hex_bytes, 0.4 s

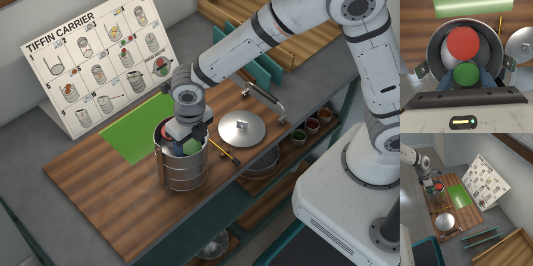R -26 952 703, 0 100 0, 72 0 69, 61. Base. Camera 1105, 0 79 62, 100 0 0

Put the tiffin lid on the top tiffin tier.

8017FF78380080080055F800800800
